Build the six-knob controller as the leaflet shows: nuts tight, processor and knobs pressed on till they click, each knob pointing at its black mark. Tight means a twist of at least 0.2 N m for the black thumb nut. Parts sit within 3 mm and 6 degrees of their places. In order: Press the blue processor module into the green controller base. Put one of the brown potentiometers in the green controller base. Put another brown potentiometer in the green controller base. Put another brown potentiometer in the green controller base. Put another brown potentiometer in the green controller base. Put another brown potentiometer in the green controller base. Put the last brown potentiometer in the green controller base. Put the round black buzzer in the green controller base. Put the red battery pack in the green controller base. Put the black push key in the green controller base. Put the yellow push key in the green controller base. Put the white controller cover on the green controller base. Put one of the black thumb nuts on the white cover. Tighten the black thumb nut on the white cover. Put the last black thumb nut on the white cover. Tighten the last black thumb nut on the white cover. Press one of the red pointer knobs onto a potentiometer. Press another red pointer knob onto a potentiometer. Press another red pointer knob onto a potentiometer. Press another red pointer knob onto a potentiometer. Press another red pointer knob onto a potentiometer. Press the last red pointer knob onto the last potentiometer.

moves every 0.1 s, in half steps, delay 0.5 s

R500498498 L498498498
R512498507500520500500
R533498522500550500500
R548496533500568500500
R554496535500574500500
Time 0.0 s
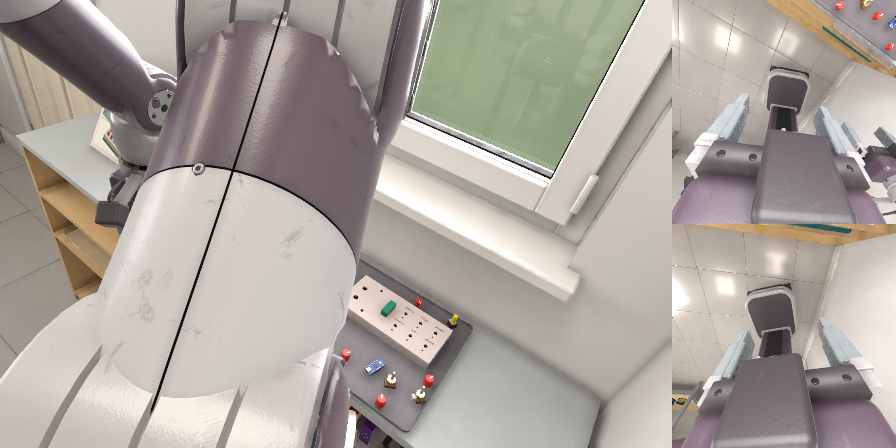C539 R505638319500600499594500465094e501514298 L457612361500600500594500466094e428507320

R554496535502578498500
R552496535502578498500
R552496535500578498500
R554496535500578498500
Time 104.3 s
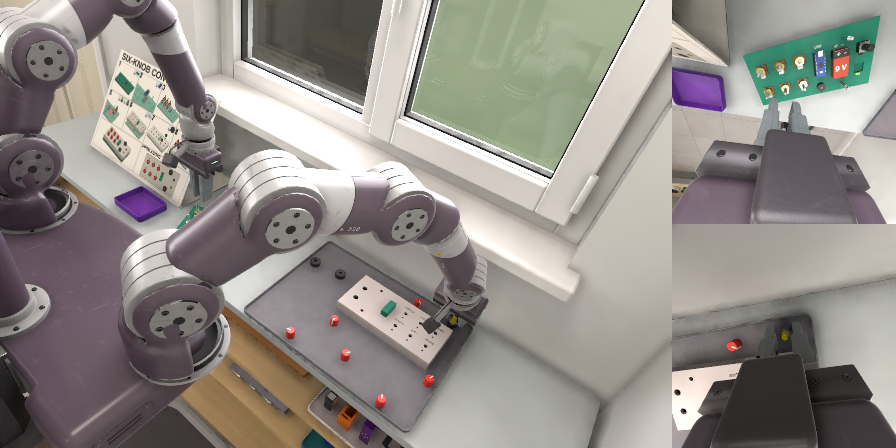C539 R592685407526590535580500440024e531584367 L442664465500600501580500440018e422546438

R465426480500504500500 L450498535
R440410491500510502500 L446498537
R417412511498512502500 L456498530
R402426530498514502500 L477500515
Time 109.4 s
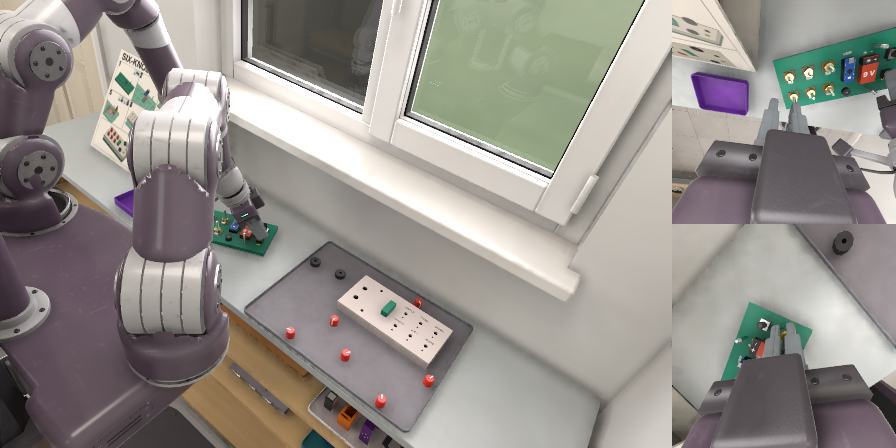C539 R480683456542590515536499407009e459576405 L430664474500600501580500440018e415547442

hold
R500480498
R500446498
R519430485492484502500
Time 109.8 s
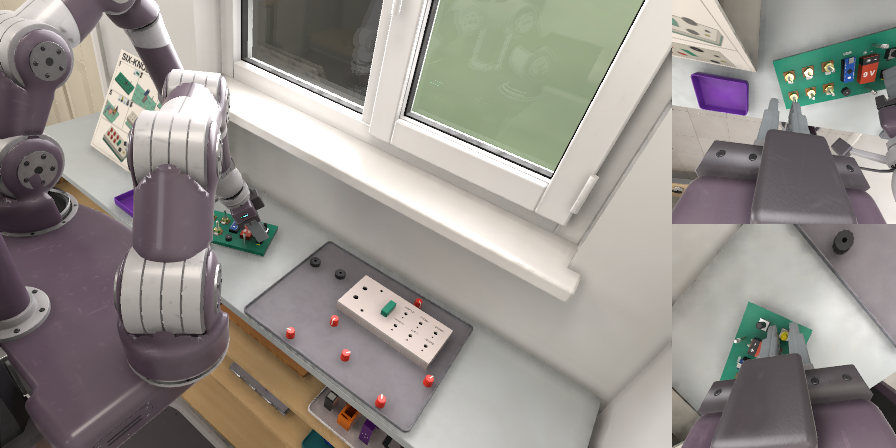C539 R480684456542590515536499407019e459576405 L430664474500600500580500440018e415547442

R550436465476456503500
R577458448468436504500
R591482441468430504500
R598498437470430504500
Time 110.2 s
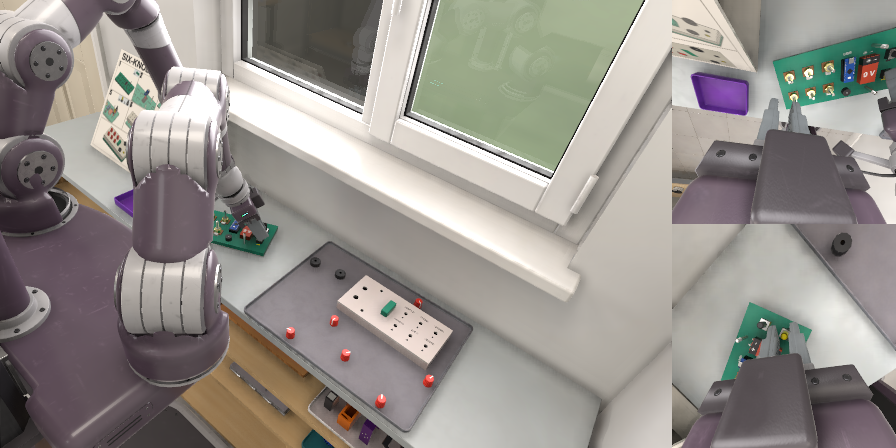C539 R480679456542590515536499407018e459572404 L430664474500600500580500440018e415547442

R598502435470428506500
R596502433472428506500
R596504435476428507500
R596504435478428507500
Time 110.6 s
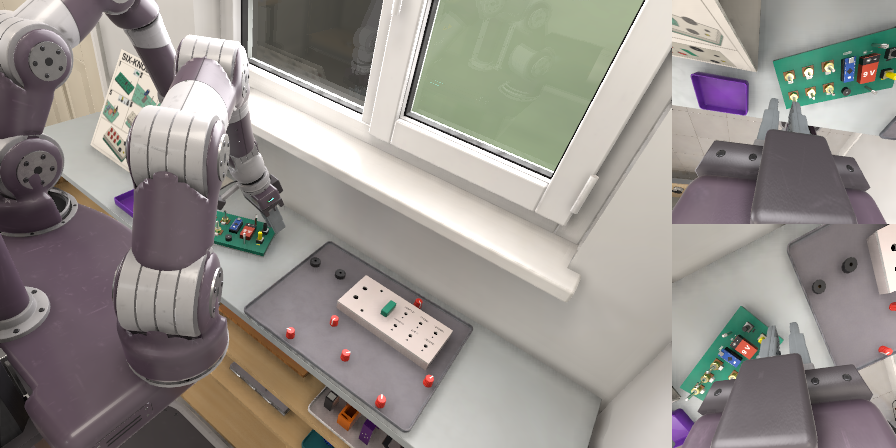C539 R494670447533594513571485431018e471560398 L431664474500600500580500440018e415547442

R598504435479426509500
R598504435481426509500
R598504435483426509500
R596504437487424509500
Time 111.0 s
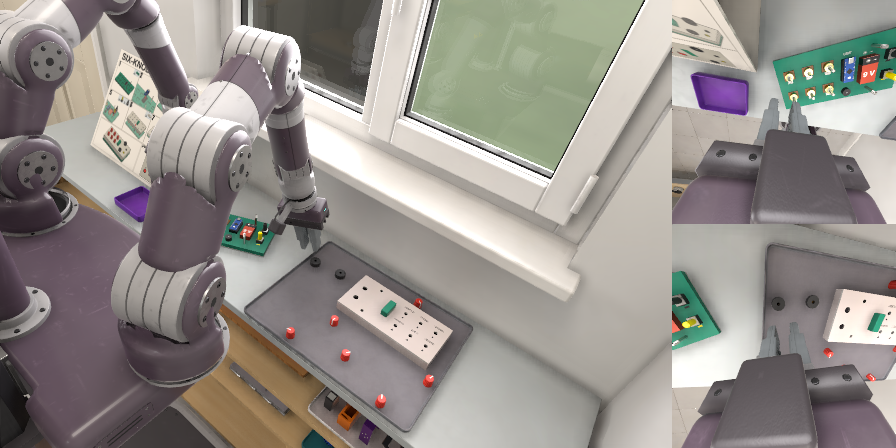C539 R514670433521597508596481481018e488555394 L431664474500600501580500440018e415547442

R594504437489424511500
R581514445491434510500
R558530461494452508500
R533530476496472504500
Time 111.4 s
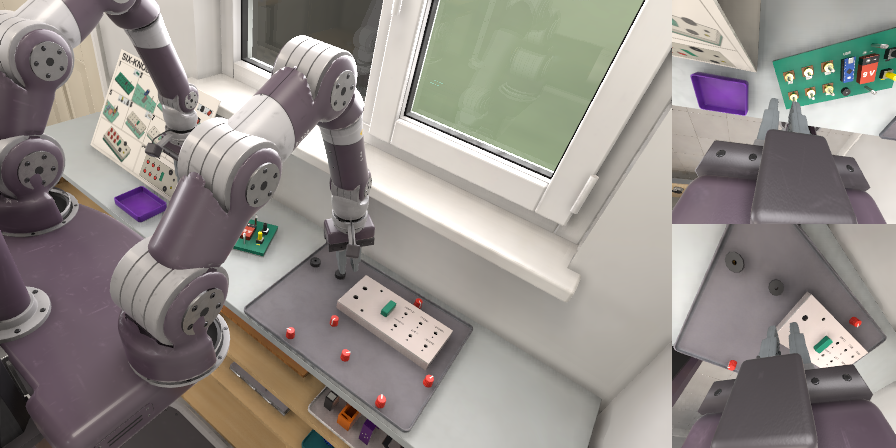C539 R535672419510599504592490537018e505556388 L431664473500600501580500440018e415547442

R513514489498488500500
hold
hold
hold
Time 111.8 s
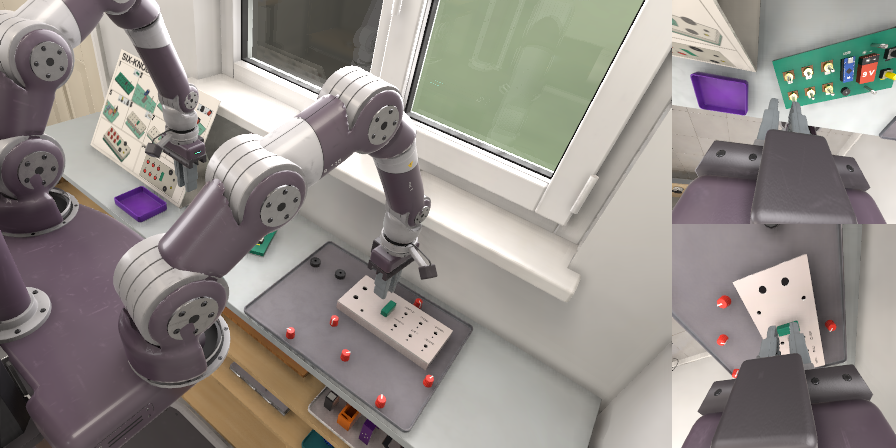C539 R552675408500600501565500576018e519562382 L431664473500600501580500440018e415547442

hold
hold
R498498502
R498498502
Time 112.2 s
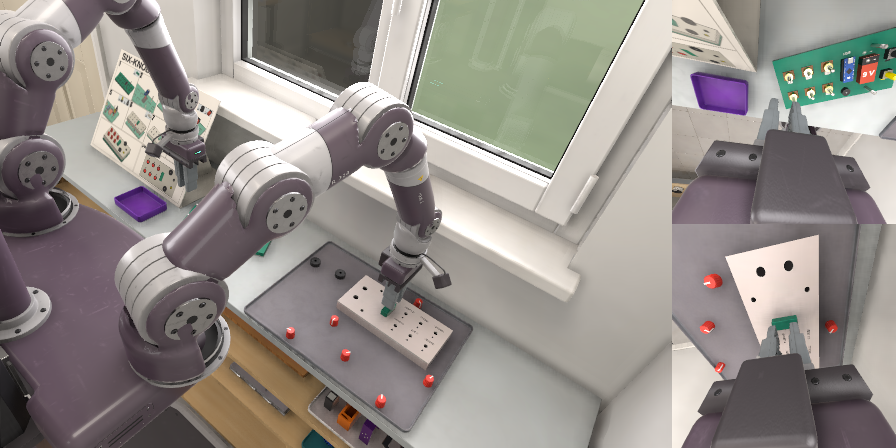C539 R554677407499600500561501579018e520564381 L431664473500600501580500440018e415547442

hold
hold
R500506500500500500536
R500516500
R498530498
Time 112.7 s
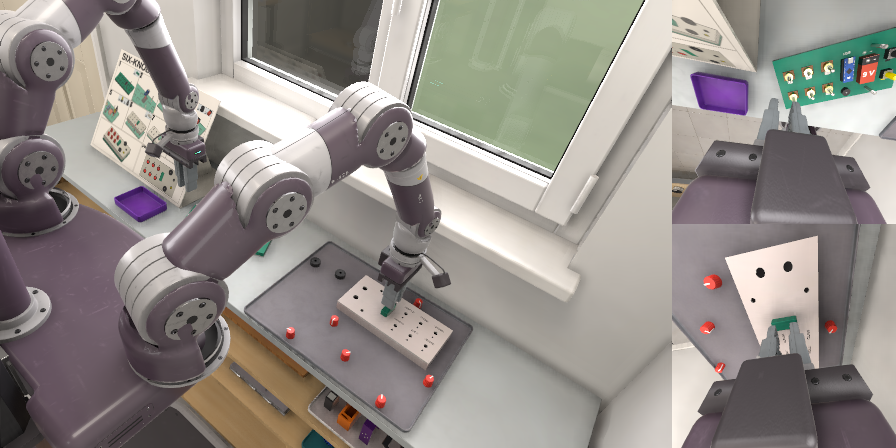C539 R554677408500600500561501579018e520564382 L431664473500600501580500440018e415547442

R498536498
R498526498
hold
hold
hold
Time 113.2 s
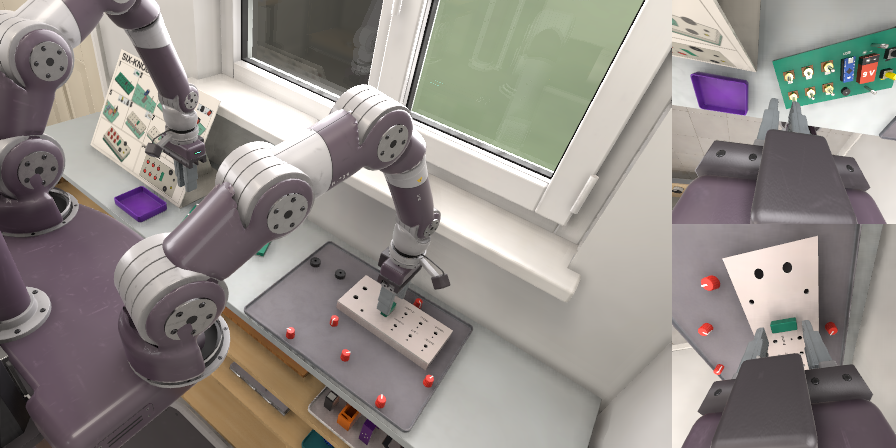C539 R554680408499600500561501579054e521567383 L431664473500600501580500440018e415547442

hold
R498498500500500500460
R498498500500500500460
R500498500500500500460
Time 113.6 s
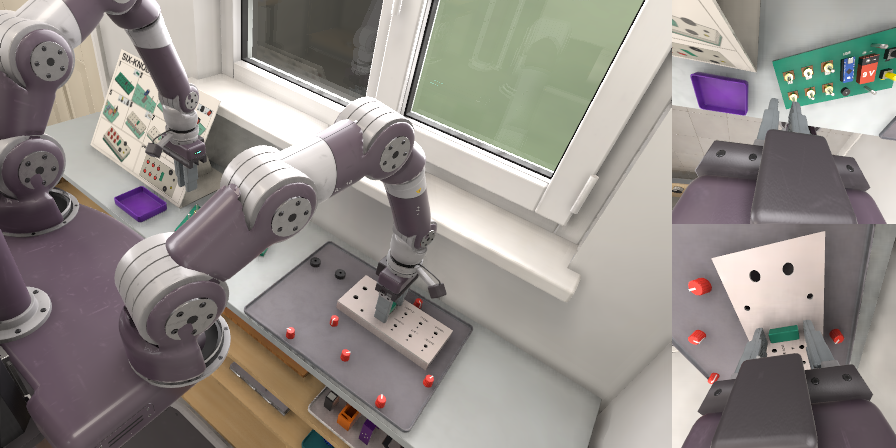C539 R554685408499600500561501579054e522570383 L431664473500600501580500440018e415547442

R500498498500500500490
R498494498500500500490 L494498498
R498464498500500500490 L473498488
R494430500500504500500 L445498477
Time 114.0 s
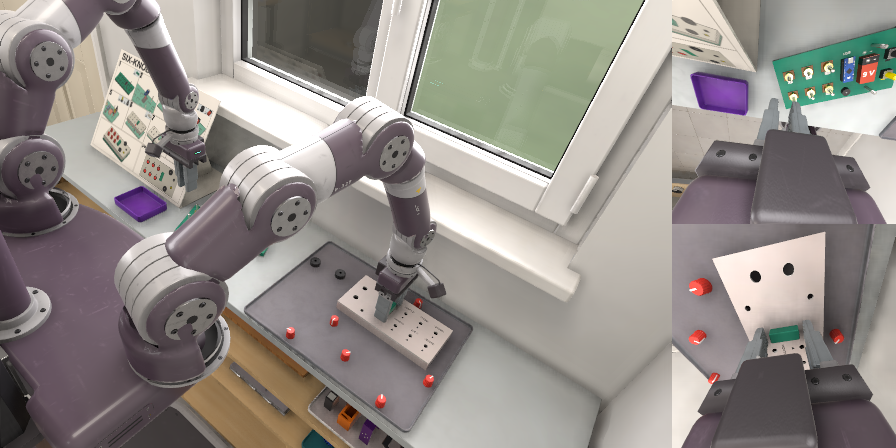C539 R554685408499600499561501579039e522570383 L431664473500600501580500440018e415547442

R476406505500526500500 L418498467
R449406513500552500500 L404498462e452482495
R421434524500568500500 L414498467e456486497
R396466532500576502500 L433500474e466492498
R384488533500580502500 L463500484e482498497
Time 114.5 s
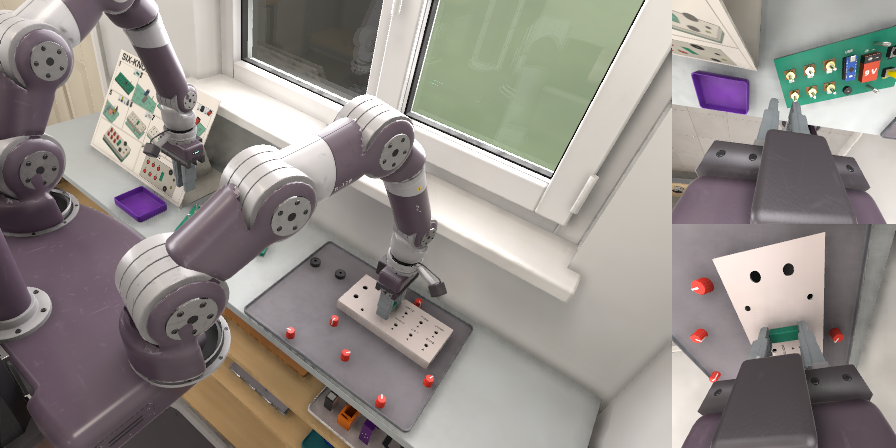C539 R554680408499600500561501579039e520564382 L427664472500600501580500440018e411546441

R384496533500580502500 L486498493e496500500
R384498533500578502500
R384498533500578502500
R385498542502580502500
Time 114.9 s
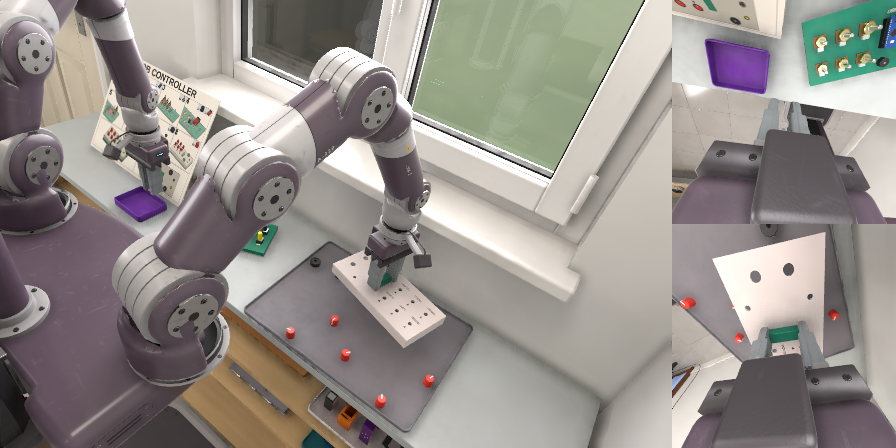C539 R541664411500600500587500548039e508551382 L409664465501600501580500440018e402542439

R387498550502580502500
R394498560502580502500
R400498570502580502500
R407498579502578502500
